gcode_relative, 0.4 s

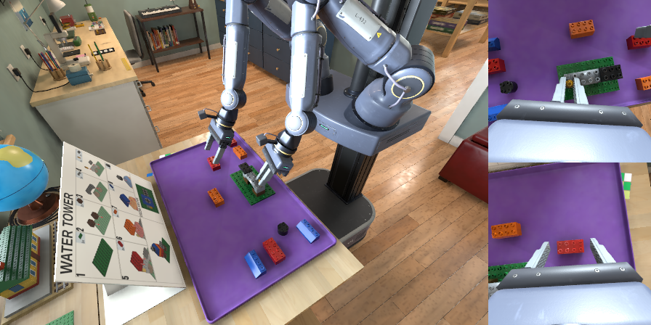R 549 -116 63, 50 -3 -87, -5 -100 0, 80. L 468 105 75, 50 -13 -86, -26 -97 0, 14. Base. Camera 726 533 625, -31 -66 -69, -87 48 -7

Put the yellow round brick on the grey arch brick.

T1 G91 G1 X-0.3 Y-0.1 Z0.0
T2 G91 G1 X-0.2 Y-0.2 Z-7.2 A0.1 B0.3 C-0.4 S0.4
